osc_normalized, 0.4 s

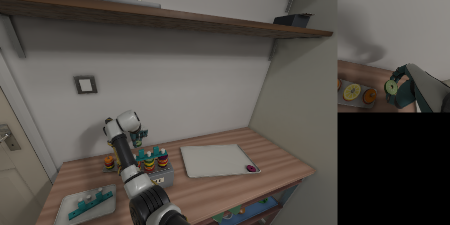R 678 -216 154, 0 0 -100, 79 -62 0, 36, tips 16 21 124, 24 71 125, 7 72 125, -10 42 56, -22 42 51. Base. Camera 112 -50 622, 76 -48 -44, -52 -86 4

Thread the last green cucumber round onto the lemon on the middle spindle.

[0.111, 0.440, -0.141, 0.005, -0.003, 0.246, 0.56, 0.000, 0.000, 0.000, 0.000, 0.000, 0.000, 0.000, 0.000, 0.000, 0.000, 0.000, 0.000, 0.000, 0.000, 0.000, 0.000, 0.000, 0.000]
